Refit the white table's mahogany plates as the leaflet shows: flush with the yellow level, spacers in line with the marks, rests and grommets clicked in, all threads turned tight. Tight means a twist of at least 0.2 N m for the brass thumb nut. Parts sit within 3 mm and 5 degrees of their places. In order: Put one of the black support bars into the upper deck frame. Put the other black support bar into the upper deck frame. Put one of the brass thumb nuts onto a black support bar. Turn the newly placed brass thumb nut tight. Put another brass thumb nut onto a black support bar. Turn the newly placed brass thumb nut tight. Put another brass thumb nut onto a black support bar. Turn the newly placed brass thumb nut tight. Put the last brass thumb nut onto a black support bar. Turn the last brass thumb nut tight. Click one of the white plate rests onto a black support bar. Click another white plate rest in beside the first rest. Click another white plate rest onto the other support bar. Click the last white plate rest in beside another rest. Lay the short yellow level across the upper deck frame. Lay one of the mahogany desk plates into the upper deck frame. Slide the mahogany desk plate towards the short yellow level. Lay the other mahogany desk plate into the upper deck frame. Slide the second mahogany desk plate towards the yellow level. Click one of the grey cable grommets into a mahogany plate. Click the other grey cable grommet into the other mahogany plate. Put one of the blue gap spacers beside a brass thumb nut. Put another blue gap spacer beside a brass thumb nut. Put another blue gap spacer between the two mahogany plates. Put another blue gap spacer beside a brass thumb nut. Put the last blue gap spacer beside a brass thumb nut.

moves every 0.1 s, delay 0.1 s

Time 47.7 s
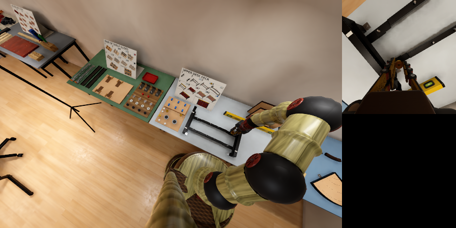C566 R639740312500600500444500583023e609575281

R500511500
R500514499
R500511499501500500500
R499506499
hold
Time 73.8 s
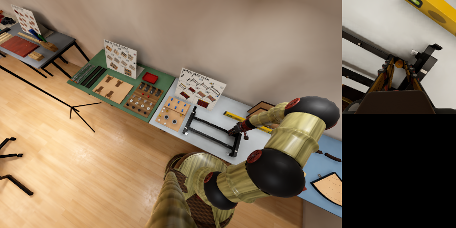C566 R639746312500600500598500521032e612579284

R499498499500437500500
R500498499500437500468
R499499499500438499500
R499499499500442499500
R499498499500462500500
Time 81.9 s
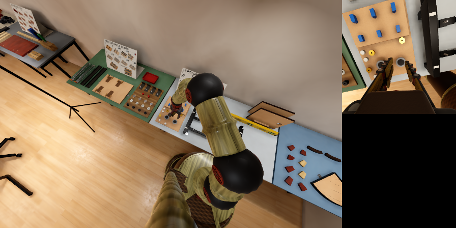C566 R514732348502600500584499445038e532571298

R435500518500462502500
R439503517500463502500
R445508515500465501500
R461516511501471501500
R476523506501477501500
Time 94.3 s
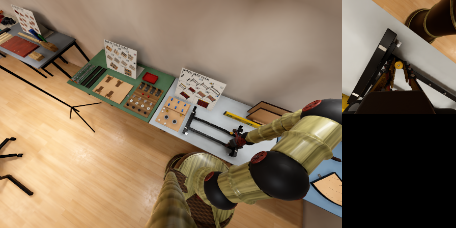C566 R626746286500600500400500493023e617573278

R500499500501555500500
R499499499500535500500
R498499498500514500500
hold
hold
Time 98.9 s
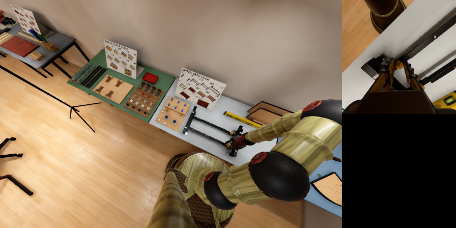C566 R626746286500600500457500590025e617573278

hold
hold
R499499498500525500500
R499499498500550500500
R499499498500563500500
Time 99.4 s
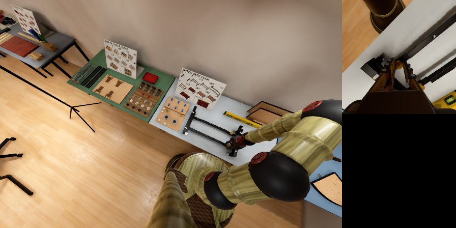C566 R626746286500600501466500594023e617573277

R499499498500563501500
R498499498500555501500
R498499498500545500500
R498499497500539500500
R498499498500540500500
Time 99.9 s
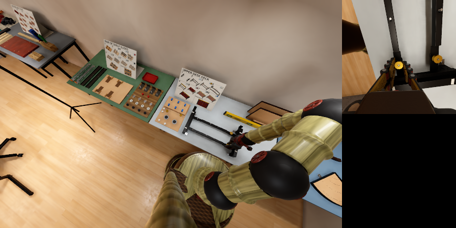C566 R626746285500600500560500580023e617572278

R498499498500542500500
R498498498500544500500
R498498498500549501500
R498498498500557501500
R498498498501562500500
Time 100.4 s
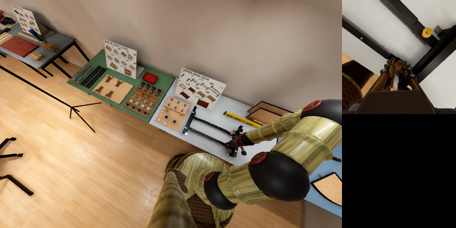C566 R626746286500600500598500517023e617573278

R498498498501564500500
R498498498501564501500
R498498498500564501500
R498498498500563501500
R498498499501564501500
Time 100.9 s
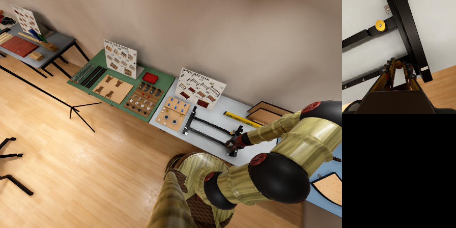C566 R626746286500600500559500420023e617573277

R498498499501564500500
R498498499501563500500
R498498499501563500500
R498498499501563500500
R499498499501563500500
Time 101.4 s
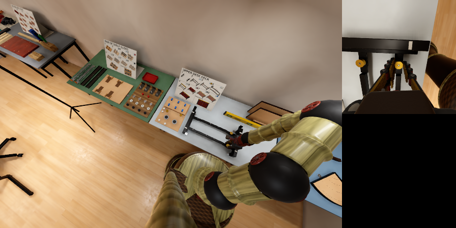C566 R626746285500600500453500412023e616573277

R499498498501563500500
R499498498501563500500
R499498498501563500510
R499498498500563500500
R499498498500562500500
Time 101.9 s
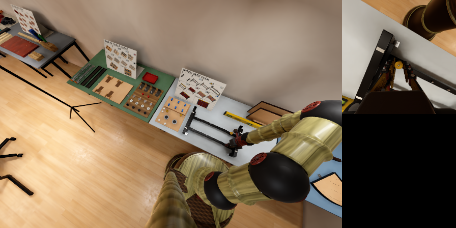C566 R626746285500600500400500504023e616573277

R499498498500545500500
R499498498500522500500
hold
R499498499
hold
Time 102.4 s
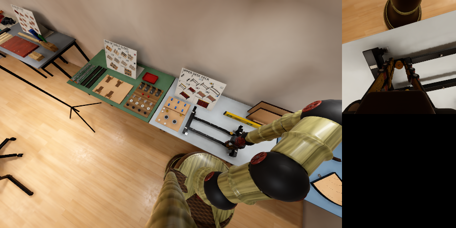C566 R626746286500600500422500563033e617573278

hold
R499499499500475500500
R499499499500450500500
R499499499500437500500
R499499499500436499500
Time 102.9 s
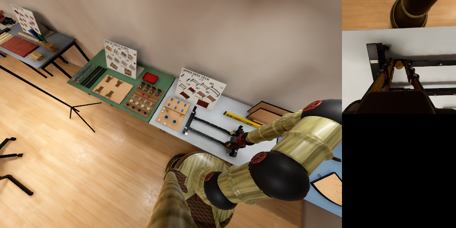C566 R626746285500600500406500534033e617573278

R498499499500437499500
R498499499500437500500
R499498500500437500500
R499499499500437500500
R499499499500438500500
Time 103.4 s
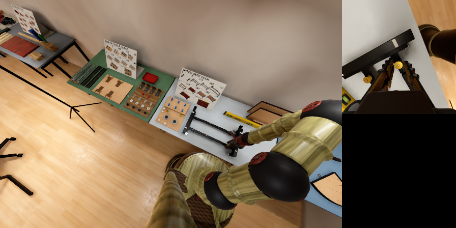C566 R626746286500600500430500429033e617573278

R499499499500438499500
R499499499500438499500
R499498499500437499500
R498499499499437500500
R499499499499437500500
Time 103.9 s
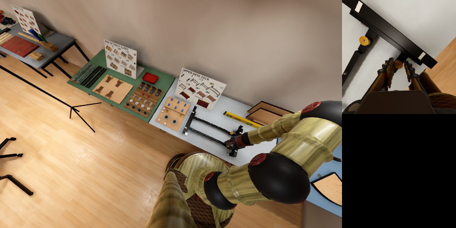C566 R626746286500600500533500406033e616573277

R499500499500438500500
R499499499500439499500
R498498498500447499500
R497499498500456500500
R499500500500461500500
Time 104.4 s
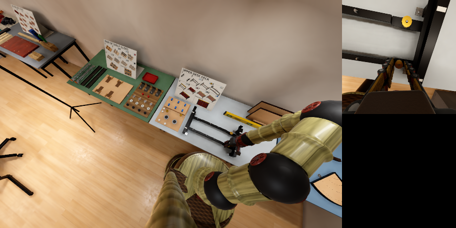C566 R626746286500600500599500484033e616572277

R499499500500456500500
R499498499500446500500
R500498499500440499500
R499498499500438499500
R499498500500437499500
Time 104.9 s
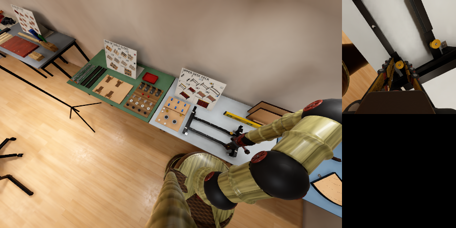C566 R626746285500600500576500565033e617573278

R499498500500437500467
R500499500500437500500
R499499499500438500500
R499499499500455499500
R498498499500480499500
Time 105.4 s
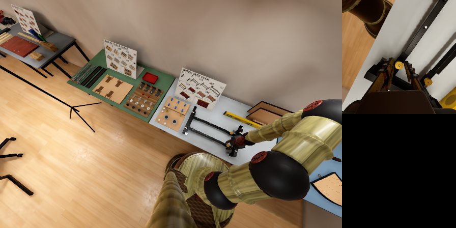C566 R626746285499600500474500597033e618573278

hold
R498499499500500500500
hold
hold
R499499498500526500500
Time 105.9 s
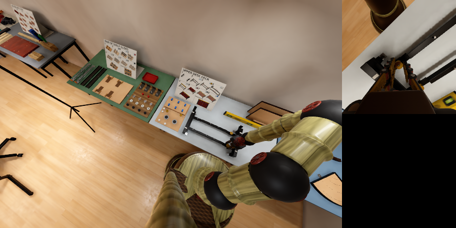C566 R626746286500600500456500590023e617573277

R499499498500550500500
R499499498500563500500
R499499498500564501500
R499499498500565501500
R498498497501565500500
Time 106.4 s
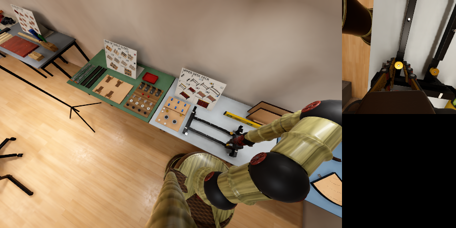C566 R626746286500600500532500595023e617573278

R498498497500564500500
R498498498500562500500
R498498498500554500500
R498498497500545500500
R498498498501540500500
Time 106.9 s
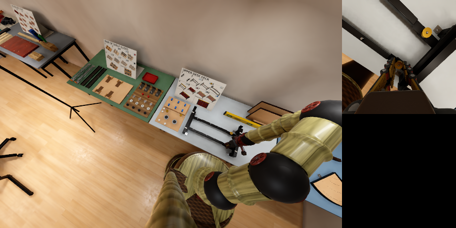C566 R626746286500600500598500518023e616573277

R498498498501544501500
R498498498500552501500
R498498498500560501500
R498498498500563501500
R498498498501564501500
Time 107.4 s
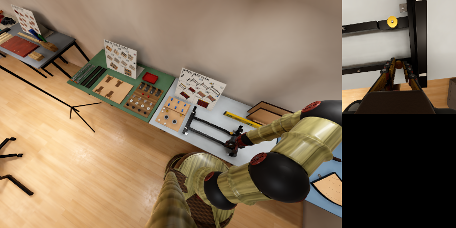C566 R626746285501600500579500439023e617573278

R498498498501564501500
R498498499501564501500
R498498499501564501500
R498498499501564500500
R498498499501563500500
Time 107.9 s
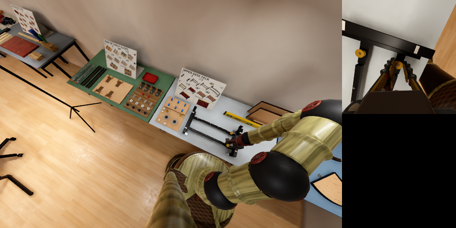C566 R626746285500600500478500402023e617573278

R498498499501563500500
R498498499501563500500
R499498499501563500500
R499498499501563500500
R499498498501563500510
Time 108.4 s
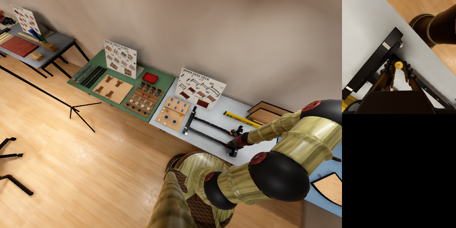C566 R626746285500600500403500477023e617573278

R499498498501563500500
R499498498500549500500
R499498498500525500500
R499498498500507500500
hold
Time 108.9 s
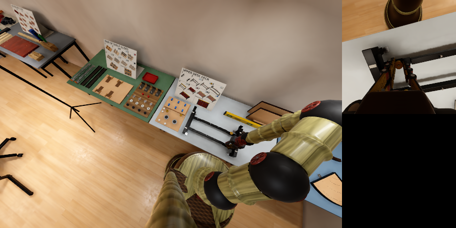C566 R626746285500600500422500562024e616573277

hold
hold
hold
hold
R499498499500475500500
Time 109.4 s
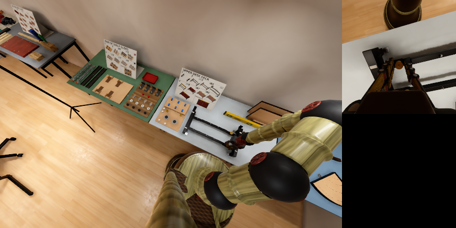C566 R626746286500600500422500562033e617573278

R499498499500450500500
R499499499500437500500
R498499498500437500500
R498499499500437499500
R499499499500437499500
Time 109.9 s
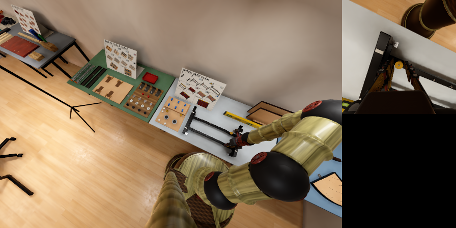C566 R626746286500600500401500489033e617573278

R499499499500437499500
R499499499499438500500
R499499499499438500500
R499499499500437500500
R498499499500437500500
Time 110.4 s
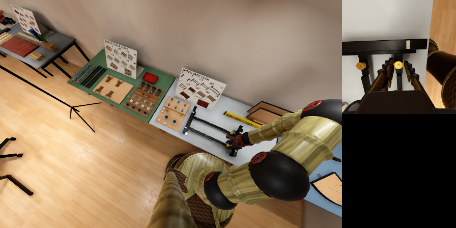C566 R626746286500600500467500406033e617573278

R498498498500438499500
R498499499500438499500
R499499500500439500500
R499499499500449500500
R499499499500461500500
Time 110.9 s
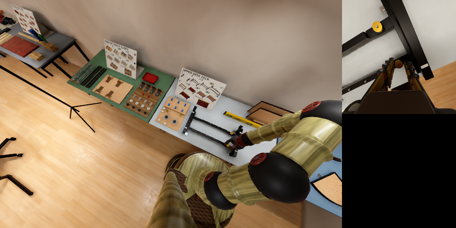C566 R626746286500600500570500429033e616573277

R498499498500468500500
R499499499500467500500
R499499499500457500500
R499499500500446500500
R499498500500439500500
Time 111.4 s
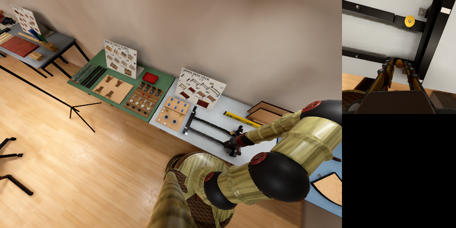C566 R626746285500600500598500481033e617573278

R499498500500437499500
R500498499500437499500
R499498499500438499500
R499499499500438500500
R499499500500437500467
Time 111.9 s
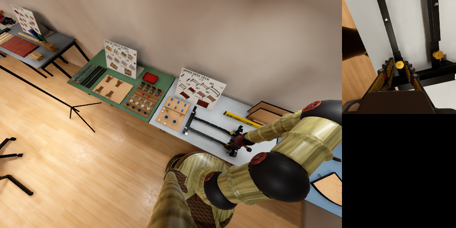C566 R626746285500600500554500584033e617573278

R499499500500437500500
R499499499500441499500
R499498499500462499500
R498498498
hold
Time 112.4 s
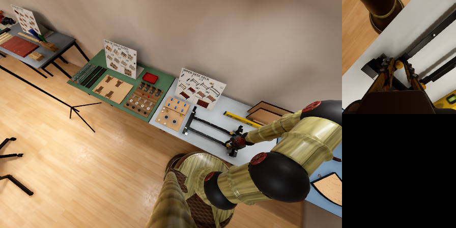C566 R626746285500600500458500591028e617573277

R499499499
hold
R499499499500500500500
hold
hold
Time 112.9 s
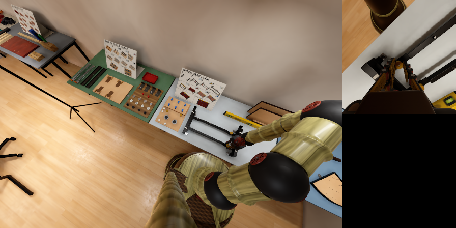C566 R626746286500600500457500590023e617573277

R499499499500525500500
R499499499500550500500
R499499499500563500500
R499499498501563501500
R499499498501563501500
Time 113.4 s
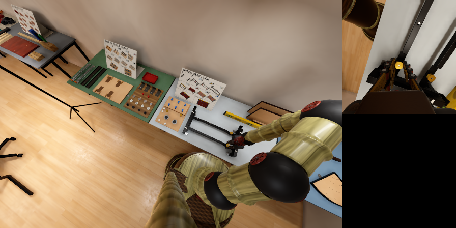C566 R626746286500600500511500599023e616573277

R499499498500563500500
R499499498500563500500
R499499498500561500500
R499499498500552501500
R499499497500543500500e508500507
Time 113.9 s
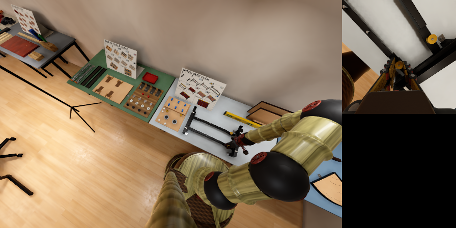C566 R626746286500600500594500534023e617573277

R499498497500537500500
R498499497500542500500
R498499497500552501500
R498499497501559501500
R498498497501562501500
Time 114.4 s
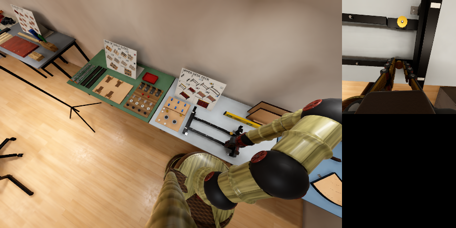C566 R626746285500600500590500456023e617573278

R498498497500563501500
R498498498500563501500
R497498498500563501500
R497498498501563500500
R497498498501563500500
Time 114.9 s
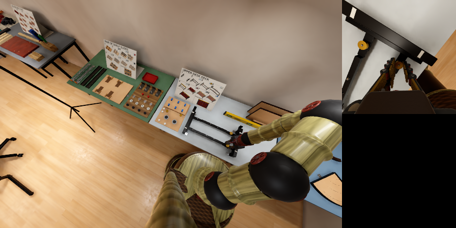C566 R626746285500600500500500400023e616573278

R497498498501563500500
R498498498501563501500
R498498499501563501500
R498498499501563500500
R498498499500562500500
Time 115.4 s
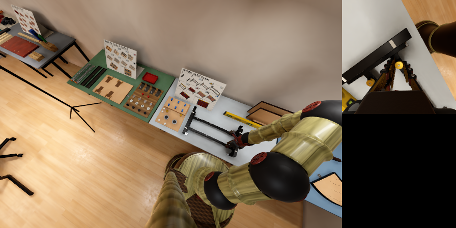C566 R626746285500600500410500457023e617573277

R498498499500562500510
R498498499500563500509
R499498499501550500500
R499498499501526500500
hold
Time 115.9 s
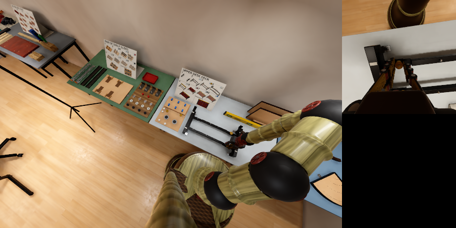C566 R626746285500600500418500558028e617573277

hold
hold
hold
hold
R499499499500475500500
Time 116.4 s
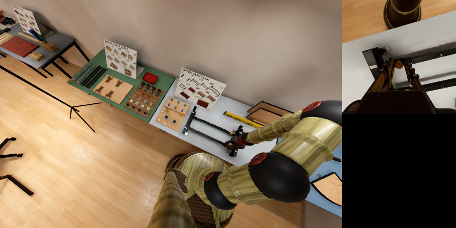C566 R626746286500600501422500562032e617573277

R499499499499451499500
R499499499499439499500
R498498499500438500500
R498498499500438500500
R499499499500439500500
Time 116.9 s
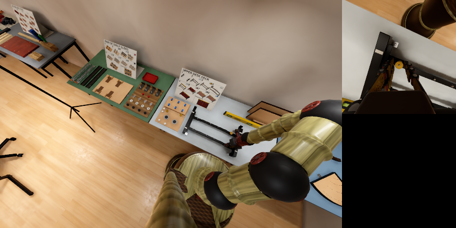C566 R626746286500600500400500491032e617573278

R499499499500439500500
R499499499500439500500
R499499499500439499500
R498499499500439499500
R498499499500438499500
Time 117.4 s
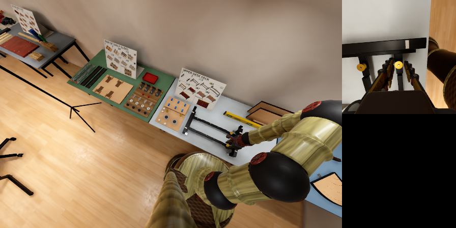C566 R626746285500600500463500407032e617573277

R498499498499438500500
R499499499499439500500
R499499500500441500500
R498500499500449500500
R498499498500458499500
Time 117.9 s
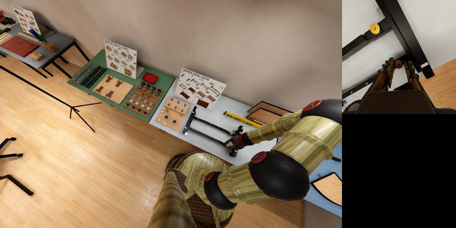C566 R626746286500600500565500424032e617573278

R498499498500463499500
R499499500500458500500
R499499500500449500500
R499499499500442500500
R500498499500439499500
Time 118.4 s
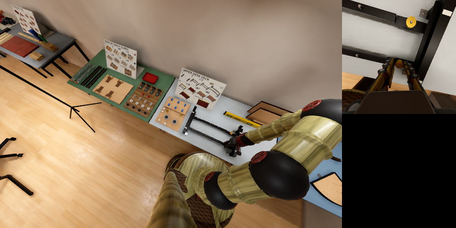C566 R626746286500600500599500484032e618573279

R499498499500438499500
R499498499500439499468
R499498500499439500500
R500498500500439499500
R499499500500454500500
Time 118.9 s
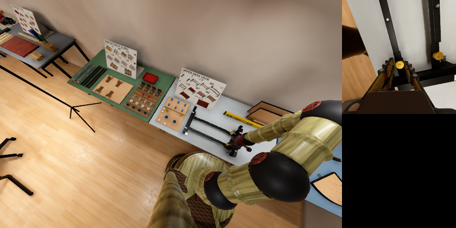C566 R626746286500600500551500586032e617573278

R498499499500478500500
R498499498
hold
hold
R498499498500500500500
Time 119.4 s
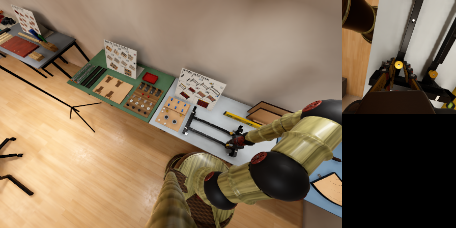C566 R626746286500600500512500599023e617573278

hold
hold
R498499498500525500500
R498499498500548500500
R498499498500560500500
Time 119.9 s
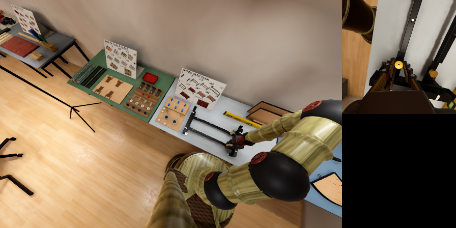C566 R626746286500600500522500597023e617573277

R498499498500561500500
R498499498500562500500
R498499498501562500500
R498499498501559501500
R498499498501556501500
